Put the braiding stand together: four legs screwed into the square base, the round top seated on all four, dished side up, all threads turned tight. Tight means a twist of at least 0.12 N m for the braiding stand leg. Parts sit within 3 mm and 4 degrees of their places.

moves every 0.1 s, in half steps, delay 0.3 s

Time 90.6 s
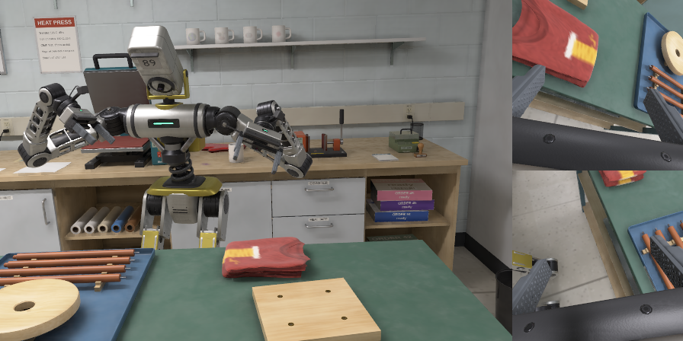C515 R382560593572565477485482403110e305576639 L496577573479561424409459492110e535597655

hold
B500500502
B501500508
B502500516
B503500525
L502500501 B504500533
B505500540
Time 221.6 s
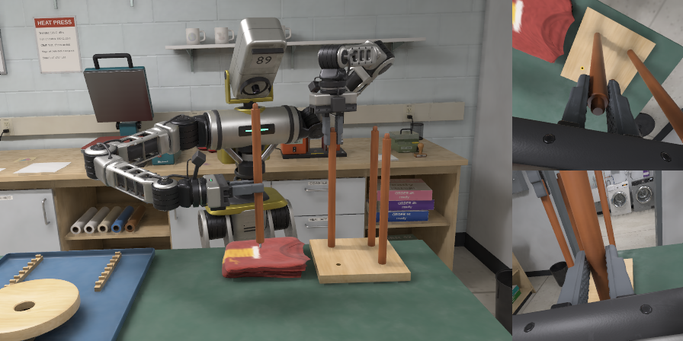C515 R501573507598500520520500402019e396565546 L548557544500600500600500501019e591507602

L502506501500622500500e515526486
L502506501500622500500
L502506501500622500500e511526487
L502508501500622500500
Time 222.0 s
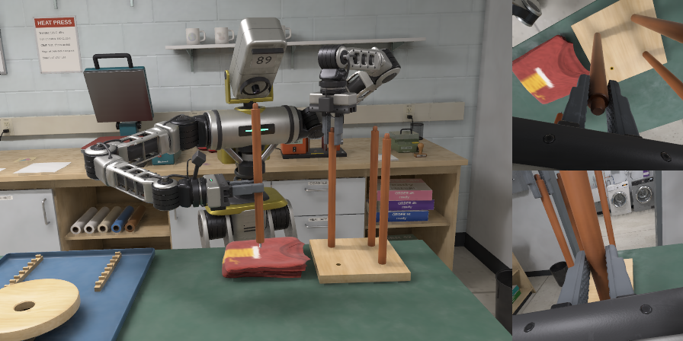C515 R501573507598500520520500402019e396564546 L547557544500600500563500422019e594513598

L502508501500622500500e509526486
L503508499500622500500e507524485
L503508499500622500500e507524485
L503508499501622498500e507526485
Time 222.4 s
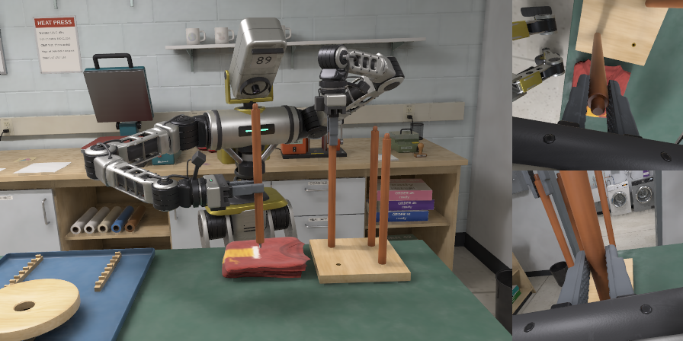C515 R501573507598500520520500402019e396565546 L547557544500600500490500401019e596517596

L503508499500622500500e506526487
L500508500500622500500e503510497
L500508500500624500500e503506499
L499506502500616500516e504512495
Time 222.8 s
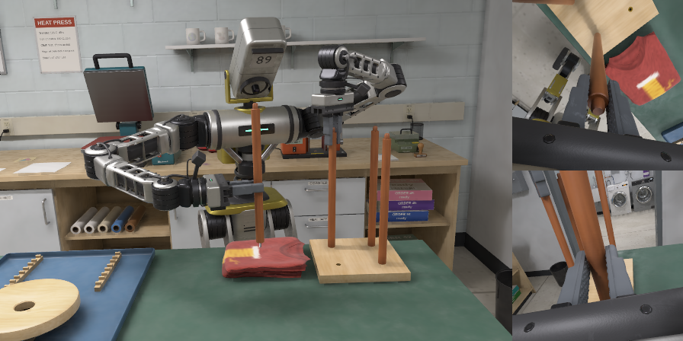C515 R501573507598500520520500402019e396565546 L548557544500600500411500455020e597523593

L501506503500574500500
L500504500500528500500
hold
L500498500
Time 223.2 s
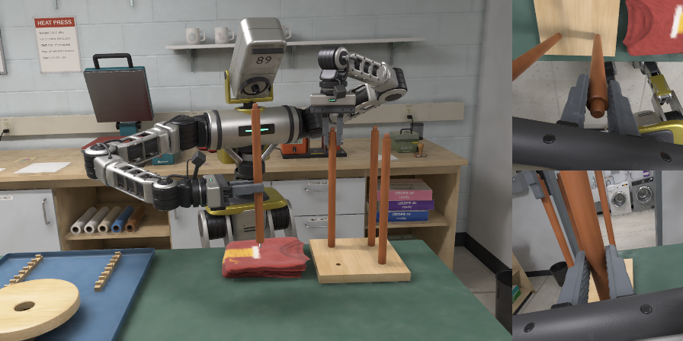C515 R501573507598500520520500402019e396565546 L548558544500600500407500536036e598525592

hold
hold
hold
R510504501 L500492500500472500500
R523508506 L500482500500442500503
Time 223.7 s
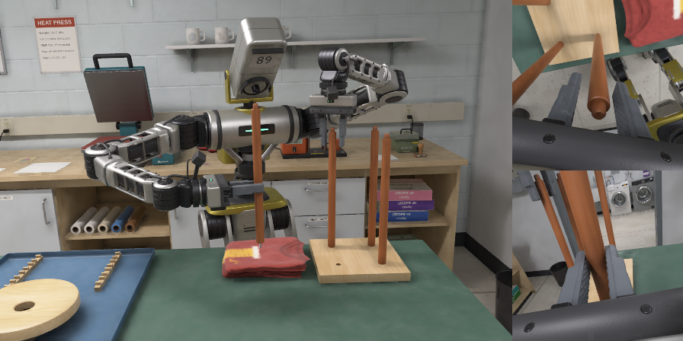C515 R501573507598500520520500402019e396564546 L548558544500600500409500541036e598525592

R543514510 L500468500500428500500e486468510
R561518514 L498456499500428500503e479448520
R578524517 L499444496498428499500e473444518
R587528518 L501438490498428499500e469454511
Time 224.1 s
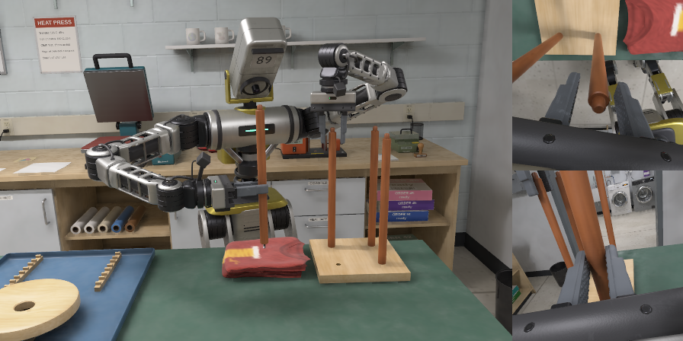C515 R504574508598500520520500402019e397565545 L548556544500600500401500514039e597524592

R591532519 L503446472495430496500e462462500
R591528519 L501456452490430492497
R587524518 L502466429482430490500
R583522517 L505476413478430489500
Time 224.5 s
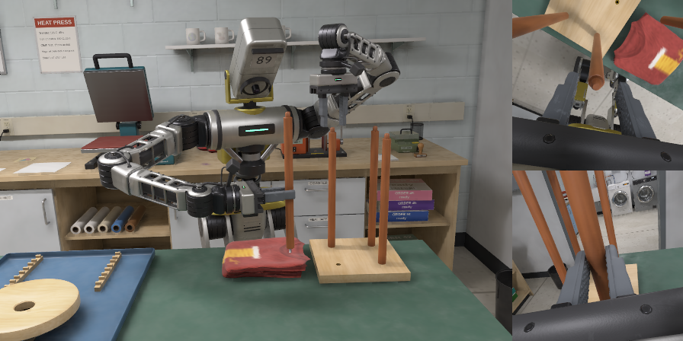C515 R524580512598500520520500402019e410570538 L548542541502600498410501456042e589511595

R575518514 L506482411476430490500e434484470
R565514515 L505488420477430494497e439490474
R547512511 L504490442477430499500e454494481
R532512506 L502496463480436502500e470498488
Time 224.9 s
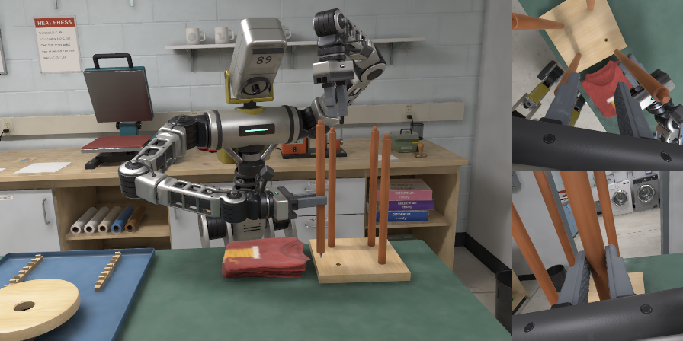C515 R542585515598500520520500402019e424575535 L549537524512598488445497417039e576507590

R518512504 L502498482489460503500
R508510502
R500508500 L501500498
hold
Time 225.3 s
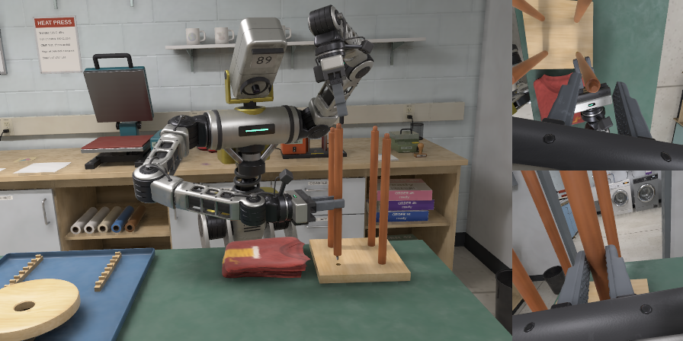C515 R550587517598500520520500402019e430577534 L549535516519597482483485402036e570506587

hold
R500500500
hold
hold
R500502500 L500500500494476504500
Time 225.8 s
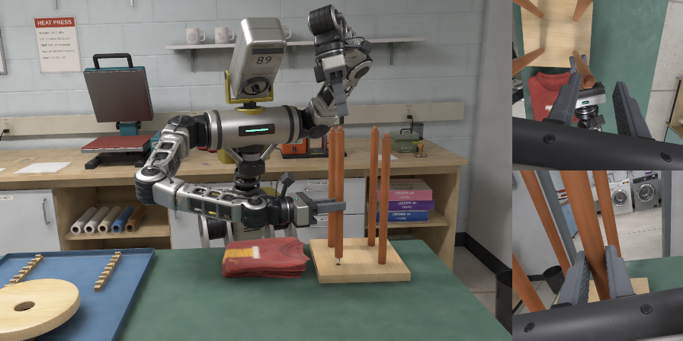C515 R550589517598500520520500402019e431578534 L549535515519597482486485402036e569506586

R499502502 L499500502486432512500
R499504502 L499500502481402519500e495490509
R497506501 L500500500480394521500
R498508499 L500498500479392520500
R500508500 L500500500479390520500e491490508
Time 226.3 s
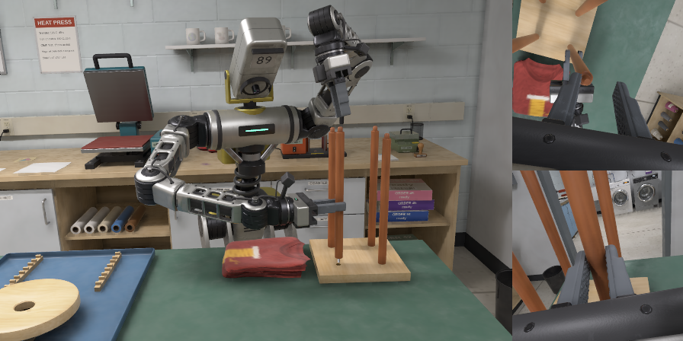C515 R550589517598500520520500402019e431578534 L549535515519597482528477407036e569505587

R502510501 L500500500479392520500
R500510500 L500498500479392520500e489488509
R500510500 L500500500480392521500
R500510500 L500500500479392520500
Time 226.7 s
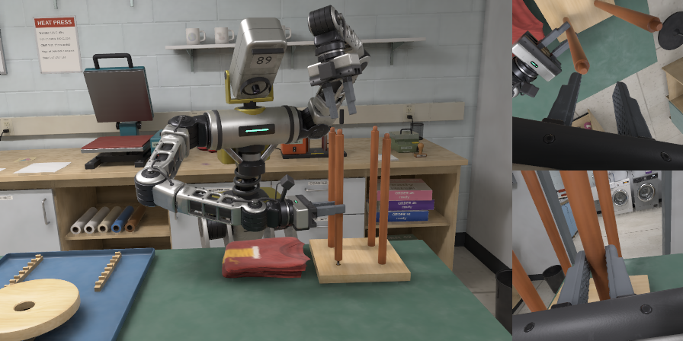C515 R550591517598500520520500402019e431580535 L549535515519596482589475461036e567504588

R500512500 L500500500479392520500e491488510
R500512500 L500500500478392522500
R500514500 L498500499484416518500
L500502500493458508500
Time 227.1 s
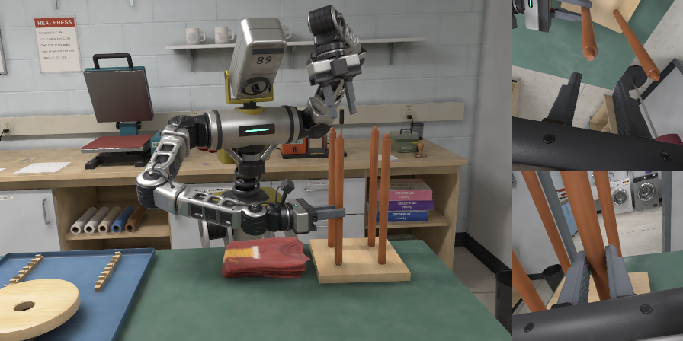C515 R550593517598500520520500402019e431581535 L549535515519596482591490540036e565501590

R500500500 L501500498504526495500
hold
hold
hold
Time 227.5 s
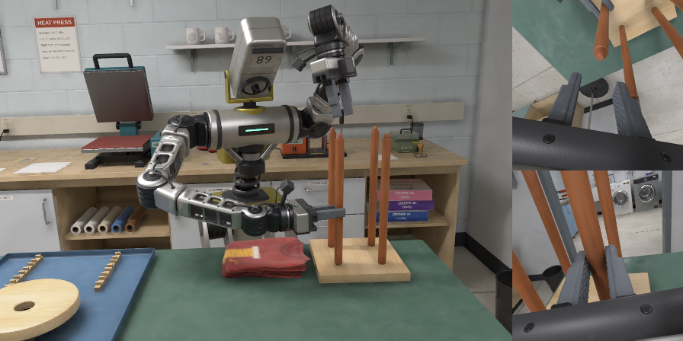C515 R550593517598499520520500402019e431581535 L549535515519596481576498565036e565501590

hold
hold
R500502500499500502519 L500508500497462509500e492496499
L499518502496422520500e496502494
L497532503499406527500e508518484
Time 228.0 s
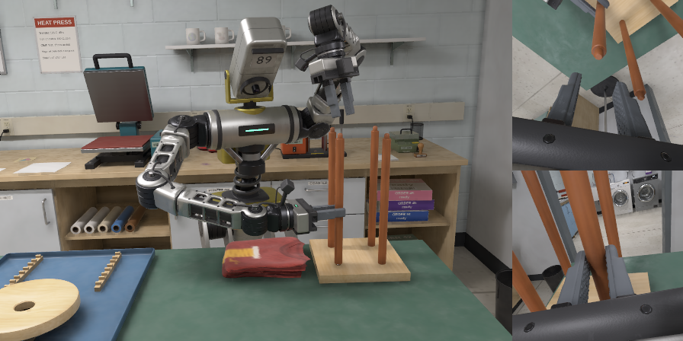C515 R550593517598499520520500402019e431581535 L549535515518596481580496560036e565501590

R500500500 L494546504505404529497e518528477
L494554504510402527500e521532475
R498498499 L494554506511402523500e521528480
R488498498 L496552505508402515500e523524487
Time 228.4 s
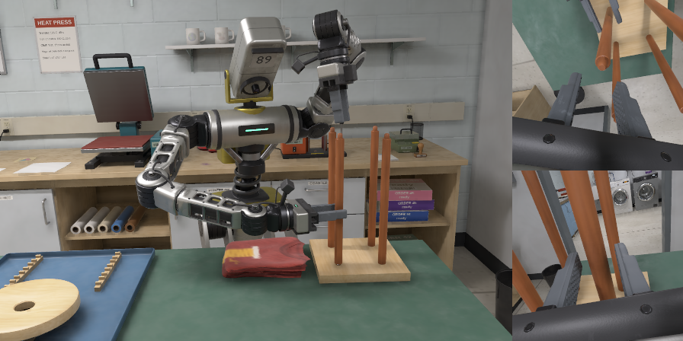C515 R550593517598500520520500402038e431581535 L549541516510599491529506596033e566504587

R474494496 L499548502504402508497e521518494
R453490489 L499538502501402504500e511506499
R434488484501500503503 L500526500499408502500e503496505
R411486481500504506500 L500510500500442500500
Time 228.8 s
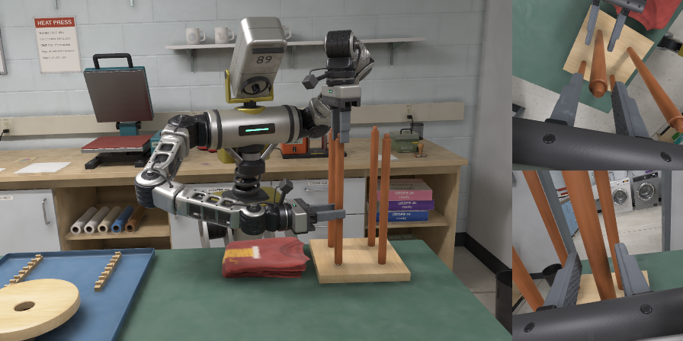C515 R548593517598500520520500402038e430580535 L548551517501600500466501594030e569508584

R398488477498506512504 L498502499500480500470
R389494474500510519500
R385496473500512525506
R381498471498514531500e416428538 L500500500
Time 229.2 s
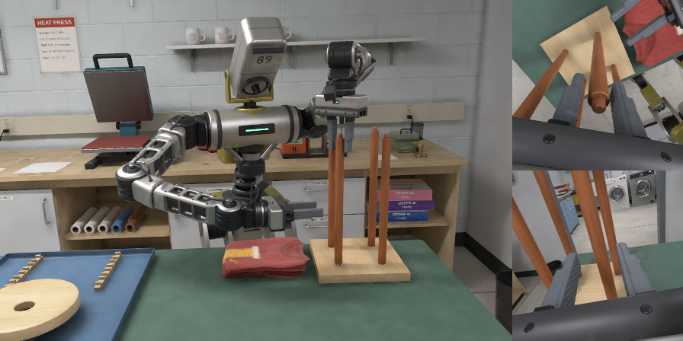C515 R532590514598503518518501402045e418577537 L548556517500600501423500564019e571509585

R379500471500516534506e422424544 L500500500500508500500
R379502471500516534500 L500500500500550500500
R377502470499516535505 L500502500500596500500
R377500470499516535500 L500502500500616500500e515512494
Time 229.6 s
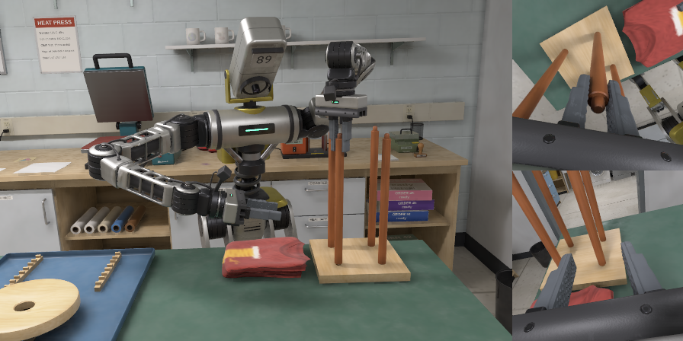C515 R504590507596526506506503400057e395560546 L548556517500600501424500565019e571509585

R377500470499516535506 L500502500500620500500
R375504470499516535500 L500502500500620500500
R373506469499518535506 L500502500502620501500e511516493
R373508469499518535500 L500502500502622501500
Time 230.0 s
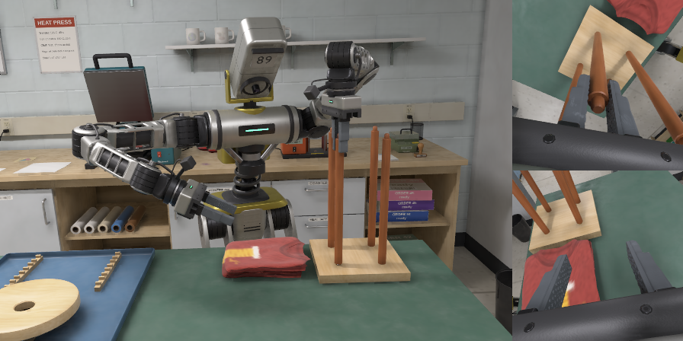C515 R481589502589546496494502400068e385553555 L548556517501600500481500598019e573511584

R373512471499516535507 L499504502502622501500e508514494
R373516469499516535500 L499504502502620501500
R371520468499518535506 L499504502502620501500
R371522470499518535500 L499504502502622501500e506514494
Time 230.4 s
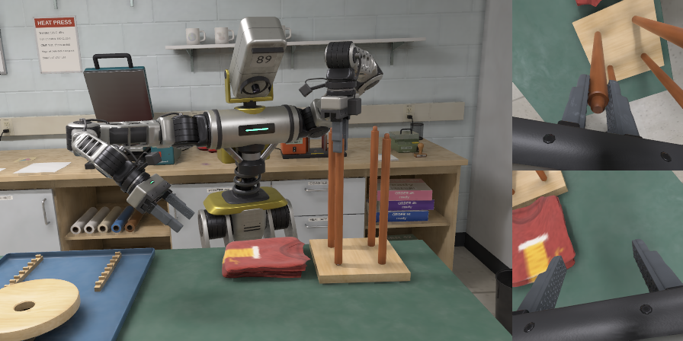C515 R450591495571569484480498402081e377551567 L548556517501600500573500568019e576515582

R370522472499518535506 L501504503503622499500
R371520470499518535500 L501504503503622499500
R371520470499516535507 L501504503503620499500e504514493
R370520472501516536500 L501504503503620499500
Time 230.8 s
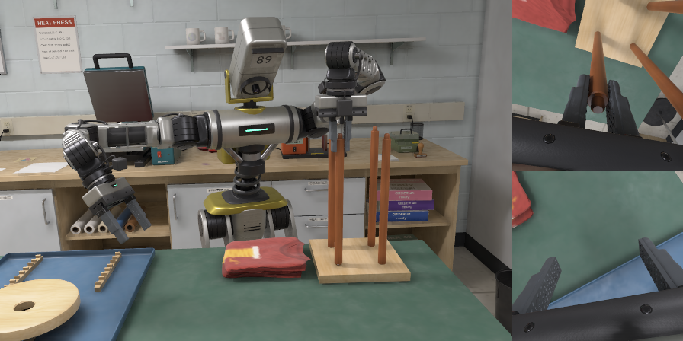C515 R423596489549584476469491405093e374553572 L547556517500600499599500485019e577518580

R372518473499518535504 L501504503503622499500e502510494
R386516475498516531500 L504504501503622499500
R402514478499512527500 L504504501503620499500
R430510483499508521500e508488488 L504504501501620498500e502510494
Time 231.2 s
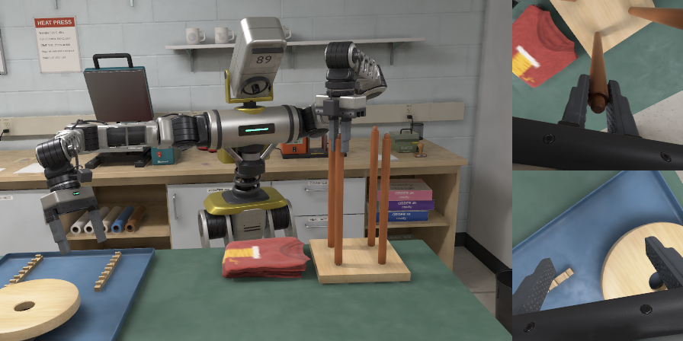C515 R396600484524593471460482410104e374553571 L547556517500600500550500413019e578521579

R456504488499506515500 L504504501501620498500
R477500494499504508500 L504504501501620498500
R492502498501502504503 L503504499501622498500e501508496
L503504499501622498500
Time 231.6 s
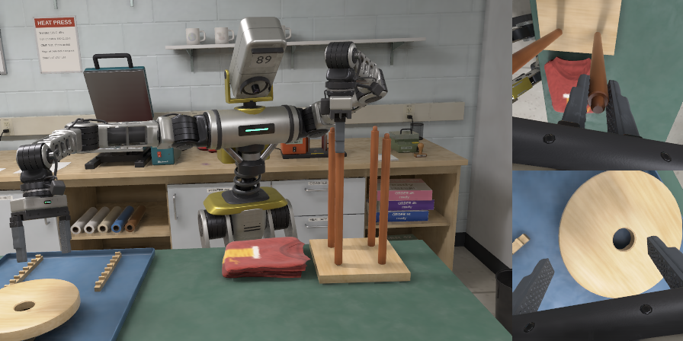C515 R380602481508595469457475413104e375551570 L547556517500600500464500407019e579523578

L502504501501620498500
L503504499500620500500e501508496
R500500500500500500503 L503504499500612500510
R500498500500500500503 L500502500501572498500
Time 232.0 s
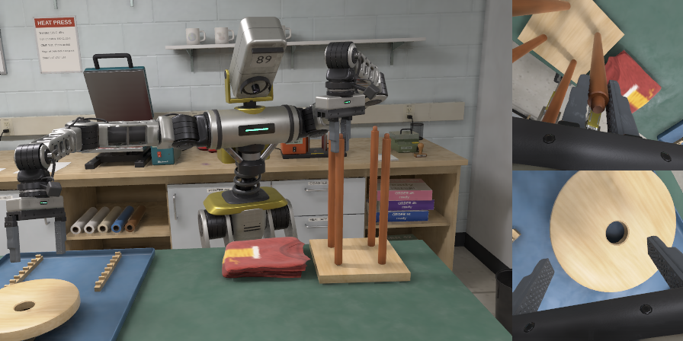C515 R379602480506595470457475413104e376551569 L547556517500600500405500470019e579526577

L500500500
L500498500500504500500
hold
hold
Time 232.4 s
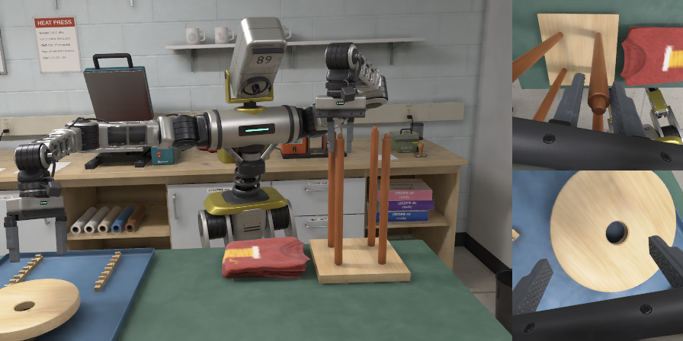C515 R379602480506595470457475413107e376551569 L548556517501600500403501524029e579527576

hold
R502508501502500501500 L500500500500450500500
R502516501508500501500 L500500500500400500500e498486506
R501526503514500502500 L500500500500380500500e496472511
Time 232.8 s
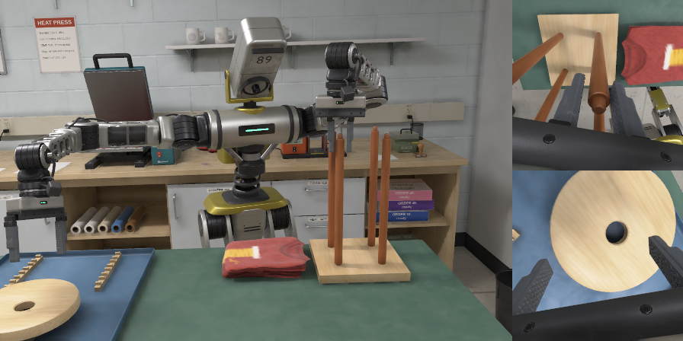C515 R379602480506595470457475413107e376551569 L548556517500600500403500524029e579527576

R503536505520498504500 L500500500500380500500
R504546508525498506500 L500500500500380500500e496484507
R504552508528500505500 L500500500500378500500
R503550505524500504500 L500498500500378500500
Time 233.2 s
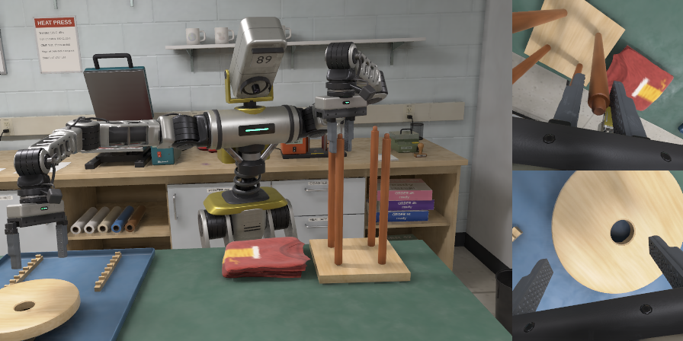C515 R379606481505597477457481412107e377550567 L548556517500600500410501456029e579524578

R501548504520500504500 L500498500500380500500e496486505
R501546503513500504500 L500500500500380500500
R501544503 L498500499500378500500
R499538502502500501500 L500500500501378498500e492486506
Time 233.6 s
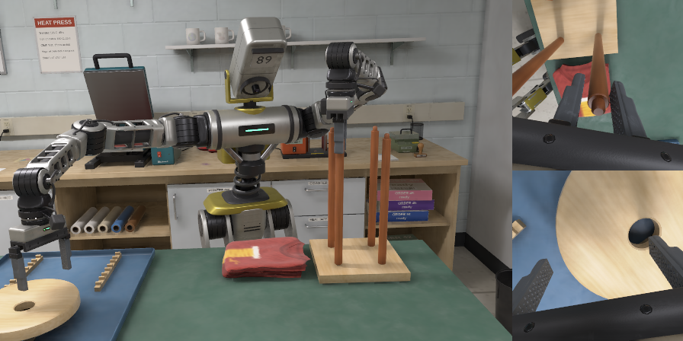C515 R380618482501600497458498409107e386551555 L548556517500600500489500401029e578520579

R500530500 L500500500501380498500
R501522498 L500500500500380500500e493484508
R501514498 L500500500500380500500
R500506500 L500500500498378499500
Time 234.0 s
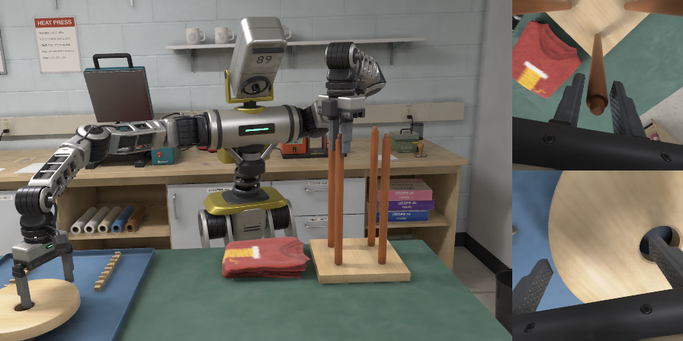C515 R380626483500600500458500409107e388553552 L548556517501600501563500422029e577518580

R499502502500500500460 L500500500498378499500e493484508
R499500502500500500460 L500500500500380500500
R500500500500500500460 L498498499500380500500e487482508
R501500498500500500490 L500500500500378500500
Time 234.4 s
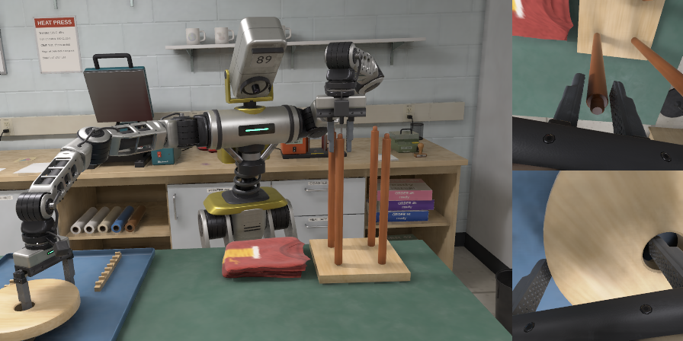C515 R380628482500600500458500409107e389554551 L548556517501600500600499500029e576516581

R500498500500500500490 L502500501500378500500e489482509
R500494500500500500490 L500502500500380500500
R500486500 L500500500498380499500e496494505
R501472498 L501500503498380499500
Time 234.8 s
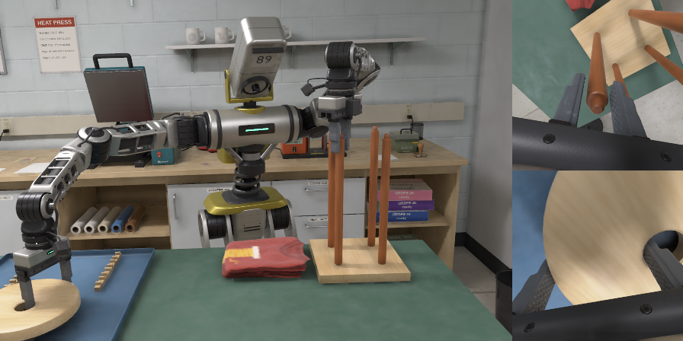C515 R380628482500600500458500409091e389554552 L548556517500600501562499578029e574512583

R501458496 L502498501500380500500e500500500
R501448498 L499498502500378500500
R498442499 L499500502500386500471
R499444497 L501500503498430499500
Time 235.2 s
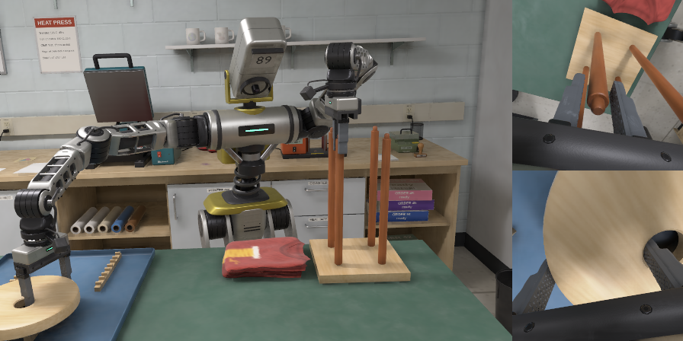C515 R380625483501600501458501409091e389554552 L548556517501600500478500598029e572510584

R501452498 L502500501498474499500
R501466498
R501476498
hold
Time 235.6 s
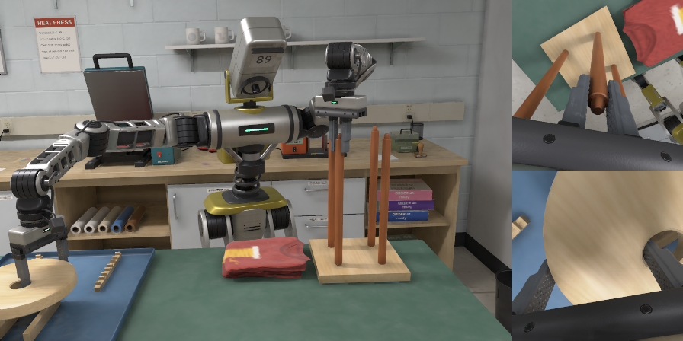C515 R380614482501600501458501409091e388550553 L548556517500600500423500564019e571509584

hold
R500496500
R500496500495500503500
hold
